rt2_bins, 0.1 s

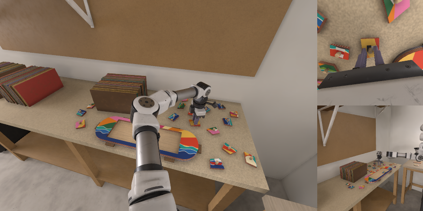R 859 -94 25, 0 -1 -100, -96 -27 0, 21. Base. Head 11 39. Camera 254 16 607, 76 15 -63, 19 -98 0

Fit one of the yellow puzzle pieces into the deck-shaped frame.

0 128 128 128 128 128 128 254 128 128 128 128 128
